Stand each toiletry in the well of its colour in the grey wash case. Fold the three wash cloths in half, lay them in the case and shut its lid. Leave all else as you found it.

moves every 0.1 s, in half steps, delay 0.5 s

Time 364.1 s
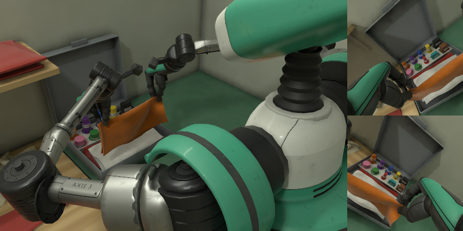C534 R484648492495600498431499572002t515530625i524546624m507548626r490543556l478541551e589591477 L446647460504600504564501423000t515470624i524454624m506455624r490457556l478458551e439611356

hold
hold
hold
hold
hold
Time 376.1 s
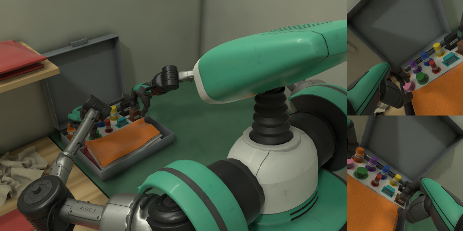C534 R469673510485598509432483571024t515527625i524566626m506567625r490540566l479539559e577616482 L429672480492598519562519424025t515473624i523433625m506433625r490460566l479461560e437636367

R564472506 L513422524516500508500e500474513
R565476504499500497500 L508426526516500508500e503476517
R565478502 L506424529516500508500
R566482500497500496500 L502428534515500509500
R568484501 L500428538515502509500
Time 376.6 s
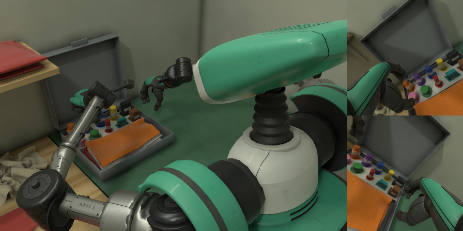C534 R480667511485599508432484571037t515521625i524573626m506573625r490540566l479539559e588614482 L432656484487595528561530427052t515487624i523420625m506419625r490460566l479461560e437633368

R568488501 L497432540515502509500
R569492499 L495436544517500510500
R569492499498498499500 L491436547519500511500e515474529
R569490499 L489438548517502510500e517474530
R570490497497500496500 L482444551517502510500
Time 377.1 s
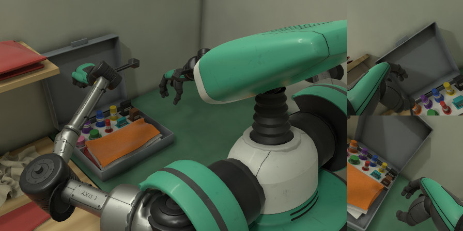C534 R498661512487599507432486572037t515521625i524573626m506573625r490540566l479539559e604612480 L434637492480589541559544432052t515487624i523420625m506419625r490460566l479461560e438627373

R570490497 L477454558517500510500
R569492499 L468472563515500509500
R566492500 L461486564514500509500
R561492498 L459500558512500508500
R552492498498500499500 L462506548510500507500
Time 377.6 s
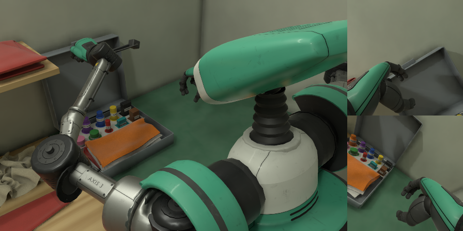C534 R516659511487599506431487571037t515521625i524573626m506573625r490540566l479539559e621613474 L431620504474580554553558439053t515487624i523420625m506419625r490460566l479461560e442621381

R538494498 L470508535506500505500
R524496500 L481506522
hold
R503498499
L498500499
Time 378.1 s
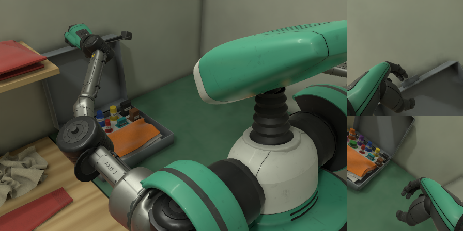C534 R532657511489599505431488572037t515521625i524573626m506573625r490540566l479539559e635615464 L422615520469572562549568446053t515487624i523419625m506419625r490460566l479461560e452617393

hold
hold
L500502500
L501504498
R500500500 L501510498
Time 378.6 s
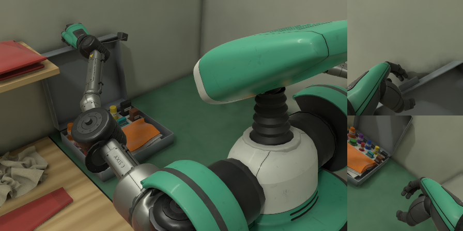C534 R537656511489599504431489572037t515521625i524573626m506573625r490540566l479539559e639616460 L419616524468570564547570447053t515487624i523419625m506419625r490460566l479461560e459616398

L501514498
L500516500
L500516500
L500512500
L501506498
L501502498
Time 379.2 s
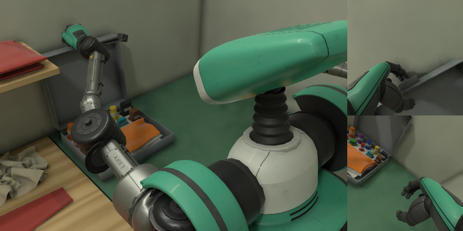C534 R537656511489599504431489572037t515521625i524573626m506573625r490540566l479539559e639616460 L419617524467570564547570447053t515487624i523419625m506419625r490460566l479461560e458616398

hold
hold
hold
L503496499498500499500t500494500i500505500m500505500
L504492495495500496500
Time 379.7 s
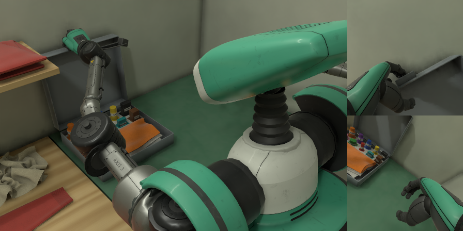C534 R537656511489599504431489572037t515521625i524573626m506573625r490540566l479539559e639616460 L419620524467570564547570447053t515487624i523419625m506419625r490460566l479461560e458618397

L506488492491500491500i500505500m500505500
L508486488486500487500t500496500i500504500m500505500
L514482484483500485500t500496500i500499500m500505500e500470500
L518482480481500484500t500494499i500502500m500502499l500500499e499468497
L516482479479500484500t501490498i500505500m500504499r500500497l500500498
L518484480480500482500t501490497i500506499l501500497
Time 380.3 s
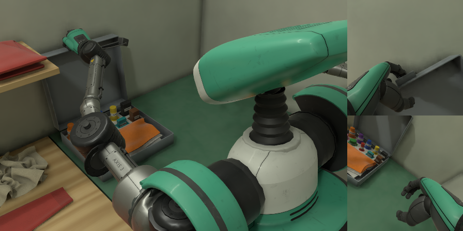C534 R537656511489599504431489572037t515521625i524573626m506573625r490540566l479539559e639616460 L420620524468571563548569446045t515483625i523423625m506423625r490460566l479461560e458618397

L517488482482500483500t501489498i500508499m500507499r500500497
L516490481484500486500t499506502i501500500m500499501r500500502l500500502
L514494484489500490500i500498501r500500502l500500502
L512494488493500492500i500497501r500500502
L506496492494500495500t500504500r500500501l500500501
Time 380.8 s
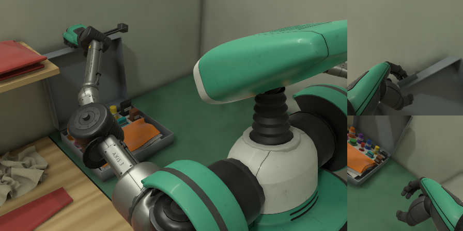C534 R537656511489599504431489572037t515521625i524573626m506573625r490540566l479539559e639615460 L423617520478583551556553437033t515475624i523426625m506428625r490460565l479461559e458611397

L504498495
Lt500501500
hold
hold
L502498496498500499500t500495500i500506500m500505500
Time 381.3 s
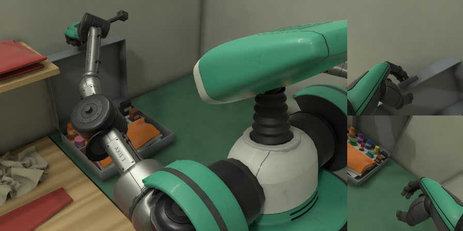C534 R537656511489599504431489572037t515521625i524573626m506573625r490540566l479539559e639615460 L427615515488591540561539431033t515476625i524428626m506429625r490460565l479461559e460607398

L505498494494498499500
L508496493t500495500i500507500m500505500
L509496491496500498500t500496500i500507500m500505500
L507498490497500496500t500496500i500507500m500505500
L507498490t500496500i500501499m500505500
L506498492t500496500m500505500
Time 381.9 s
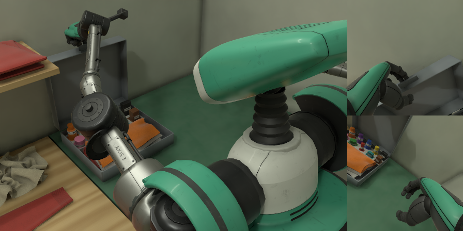C534 R537656511489599504431489572037t515521625i524573626m506573625r490540566l479539559e639615460 L428615514489592538562536430030t515476624i524431626m506431625r490460566l479461560e460606398

L504500495t500495500m500505500
L504500495502500501500t500495500m500506500
Lt500495500m500503500
Lt500495499i500499500m500500499
Li500501500m500503498
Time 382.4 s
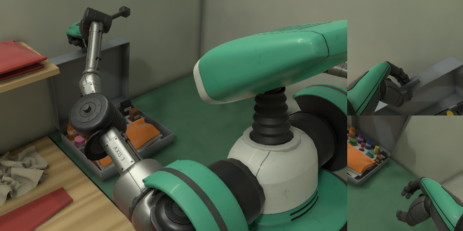C534 R537656511489599504431489572037t515521625i524573626m506573625r490540566l479539559e639615460 L430614512490593535563533430016t515469624i524438625m506438626r490460566l479461560e459606398

L501500498t500492497i499504499m500507497r500499498l500499498
Lt501488496i499506499m499510496r500500497l501500497
Lt501487495m499510496r500500497l501499497
Li500504499r500500497l501499497
Lt501486495m500510496r500500497
Lr500500497l500500498
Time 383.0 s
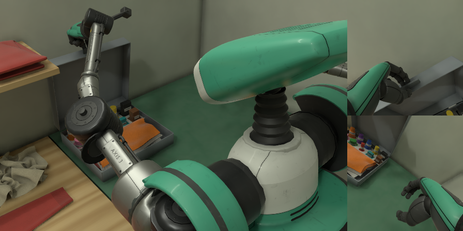C534 R537656511489599504431489572037t515521625i524573626m506573625r490540566l479539559e639615460 L431614511490593536563534430010t516464624i524436625m506441626r490460566l479461560e458607396

Lr500500497l500500498
L504500497501500503500
L508500493r500499497l500499498
L512502488501500503500
L515504483503500504500
L523506475504500506500i499502499r499499499l500499498
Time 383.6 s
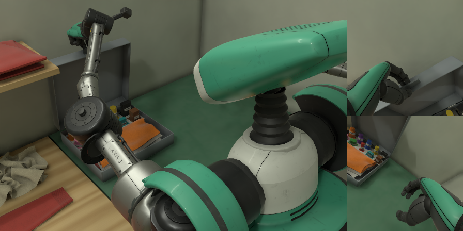C534 R537656511489599504431489572037t515521625i524573626m506573625r490540566l479539559e639615460 L431614511490593536563534430008t516464624i524441624m507442626r490460560l479460555e457607396

L527510471504500506500
L531512468506500507500e466518469
L532516464506498507500r500498499
L532518464505498509500
L531520466507498510500
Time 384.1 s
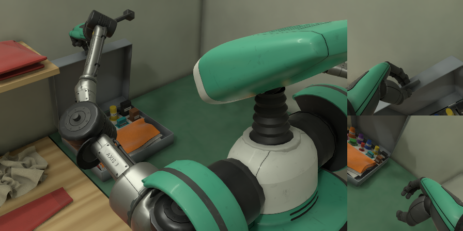C534 R537656511489599504431489572037t515521625i524573626m506573625r490540566l479539559e639615460 L433615509488592537562536430007t516464624i524441624m507442626r490459557l479459552e454610393

L531522466507500510500
L529524467507500510500
L527522471505498509500
L523522475504498506500
L516518481505498504500
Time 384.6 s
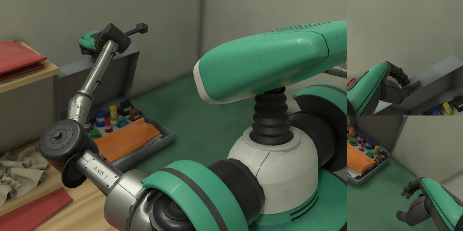C534 R537656511489599504431489572037t515521625i524573626m506573625r490540566l479539559e639616460 L441618500481589541560544433002t516460623i523442623m507444625r490457556l478458551e445615385

L511514485503500504500
L506510492501500503500
L502506496
L500504500500498500500
hold
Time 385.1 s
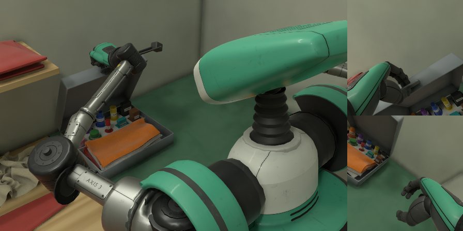C534 R537656511489599504431489572037t515521625i524573626m506573625r490540566l479539559e639616460 L448622492473584547556553437002t516460623i523442623m507444625r490457556l478458550e441621379

hold
L502506496500500500500
L506508492501500503500e496498494
L511514485503498504500
L516518481506498505500
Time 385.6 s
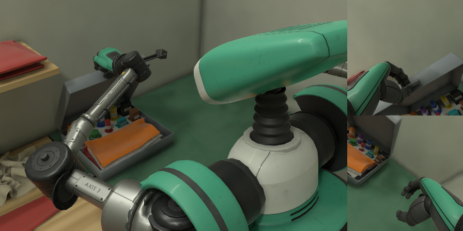C534 R537656511489599504431489572037t515521625i524573626m506573625r490540566l479539559e639616460 L450624490470582548555556438002t516461623i523442623m507444625r490457556l478458550e440623378

L521526474507498508500
L526532468508498511500
L530538465509498513500
L532542464509498513500
L530546463510496511500e499524488
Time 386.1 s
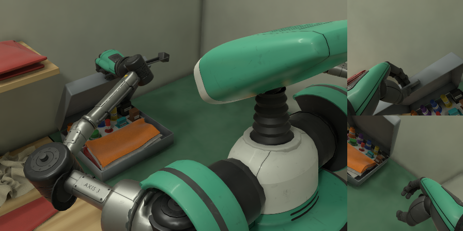C534 R537656511489599504431489572037t515521625i524573626m506573625r490540566l479539559e639615460 L451626488469581549554558439002t516461623i523442623m507444625r490457556l478458550e439623377

L530550463510496511500e501524489
L530554465509496513500e503528493
L529556467509496513500e505532494
L526556468508496511500e508532497
L524556472507496508500e508530497
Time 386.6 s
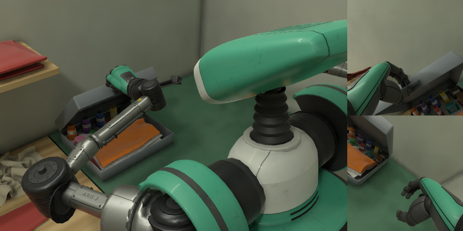C534 R537656511489599504431489572037t515521625i524573626m506573625r490540566l479539559e639615460 L458634481460574555549568445002t516461623i523442623m507444625r490457556l478458550e438630372

L522556473507496510500
L520558476507498510500
L517556477507498508500
L516554481508500506500e512526499
L515552483506500505500e512522499
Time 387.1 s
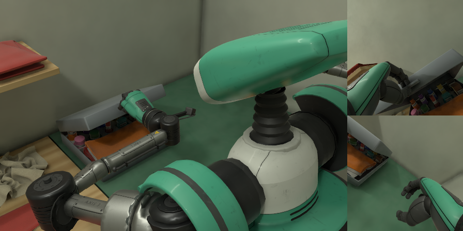C534 R537656511489599504431489572037t515521625i524573626m506573625r490540566l479539559e639616460 L465648472451563560542577453003t516461623i523442623m507444625r490457556l478458550e439637370

L511550485505500504500e512522499
L510548487505500504500e512522499
L508544488e511522501
L506538492504500502500e511518501
L505536494
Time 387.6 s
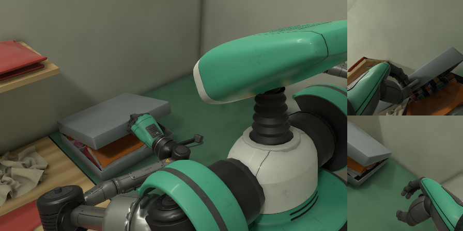C534 R537656511489599504431489572037t515521625i524573626m506573625r490540566l479539559e639616460 L470662467445555563537583459003t516461624i523442623m507444625r490457556l478458550e442645370

L503532493502500501500
L503528495
L502522496500500500500
L502516496
L501514498
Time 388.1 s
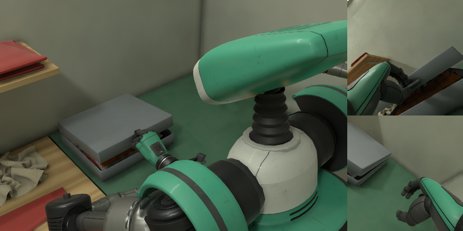C534 R537656511489599504431489572037t515521625i524573626m506573625r490540566l479539559e639616461 L472674465443550565533587463004t516462624i523442623m507443626r490457556l478458550e445651370

L501510498
L501508498
L499508497498500499500
hold
hold
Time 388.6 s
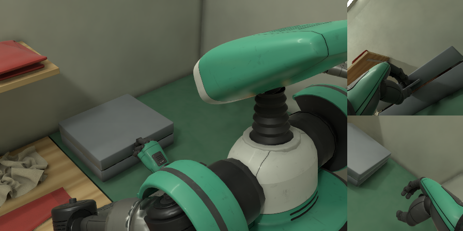C534 R537656511489599504431489572037t515521625i524573626m506573625r490540566l479539559e639616460 L473681464442548566532588464005t516463624i523443623m507443626r490457556l478458550e447654369

Lt500490496i500503499
hold
Rt500498500i500501500m500501500 Lt500492497i500502499m499509496
Rt500493500i500507500m500507500 L501504498t500497499i500501500m500503499
Rt500488500i500512500m500512500 L505502494t500501500i500499500m500499500
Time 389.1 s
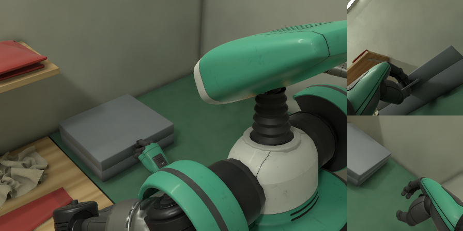C534 R537656511489599504431489572037t515521625i524573626m506573625r490540566l479539559e639616460 L473682463442547566532588465005t516461623i523442624m507440626r490457556l478458550e447655369

Rt500484500i500516500m500516500 L511498485t500502500i500499500m500499500e500498500
Rt500482500i500517500m500517500 L516492479497500496500t500503500i499498499m500499499e496496498
Rt500482499i500517499m500518500 L520476476493500492500t500503500i500498500m500498499e492490494
Rt500484498i500515498m500516500 L519460478486502487500t500508501i500493501m500493500r500502502l500501502e485486491
L517450482484502482500t499514501i501486502m499489500r500501504l500501503e483482490
L517450482481502480500t499518501i500482502m499486500r500502507l501502506e484482492
L517446483481502480500t499519500i500480501m499485499l500501503e486480496
L516446485479504479500t500519500i500481500m500484499r500500504e487480499
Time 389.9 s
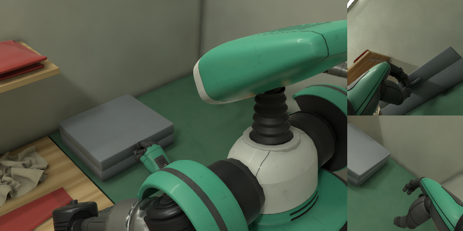C534 R537656511489599504431489572072t515504625i524591626m506591626r490540566l479539559e639615460 L475682461443549566533587464008t516463623i523440624m507439626r490457556l478458550e447654369

L514444489477504478500t500519500i500482500m500483500r500500502l500500502e490480502
L514442489477504478500t500519500i500486500m500483500r500500502e494482508
L513444491477504478500t500516499i500491499m500483500e497482512
L513448491477504478500t500512498i500493498m500487499r500500502l500500502e501484516
L512454493480502482500r500501501
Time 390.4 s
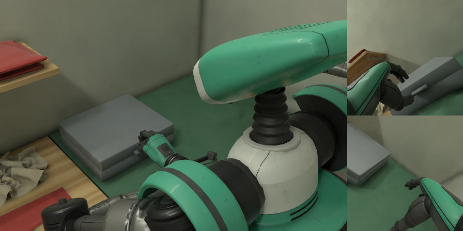C534 R537656511489599504431489572096t515488623i524606624m506606626r490540566l479539559e639615460 L480671455453566558544575451046t515482625i523420626m506423626r490459562l478460556e443650367

L511464494483502485500r500501501l501500501
L506476496489502490500
L503484499494502493500i500499500l501501501
L501492498497500496500
L500496500498500499500
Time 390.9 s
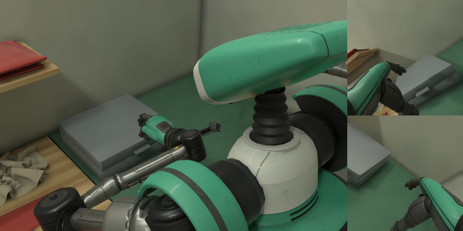C534 R537656511489599504431489572096t515488623i524606624m506606626r490540566l479539559e639616460 L484657452469584544555553436096t515509624i524398625m506396626r490459565l478460558e442645369

hold
L500500500
hold
hold
hold
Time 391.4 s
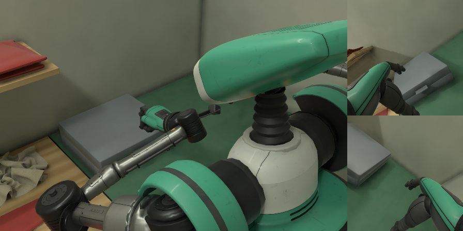C534 R537656511489599504431489572096t515488623i524606624m506606626r490540566l479539559e639615460 L486652451478590536558542430096t515512623i524394624m506393625r490460566l479461560e443644371

hold
hold
hold
hold
hold
